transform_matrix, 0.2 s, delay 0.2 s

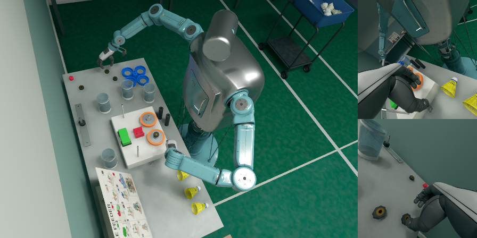R 484 -550 82, 0 0 -100, 100 3 0, 42, tips 15 18 124, 22 75 126, 4 75 125. L 364 224 208, 0 -1 -100, 30 95 -1, 41, tips 15 -19 124, 21 -75 126, 4 -74 125. Base. Camera 657 614 1330, -31 -42 -85, -91 40 13
right matrix: -0.027 1.000 -0.001 0.484 1.000 0.027 0.003 -0.550 0.003 -0.001 -1.000 0.082; gripper: 0.042; thumb: 0.015 0.018 0.124; index: 0.022 0.075 0.126; middle: 0.004 0.075 0.125
left matrix: -0.953 0.302 0.003 0.364 0.302 0.953 -0.009 0.224 -0.006 -0.008 -1.000 0.208; gripper: 0.041; thumb: 0.015 -0.019 0.124; index: 0.021 -0.075 0.126; middle: 0.004 -0.074 0.125
base: 0.000 0.000 0.000

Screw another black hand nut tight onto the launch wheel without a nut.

right matrix: -0.001 1.000 0.003 0.489 1.000 0.001 -0.003 -0.564 -0.003 0.003 -1.000 0.048; index: 0.022 0.075 0.125
left matrix: -0.960 0.280 -0.001 0.360 0.280 0.960 -0.005 0.293 0.000 -0.005 -1.000 0.221
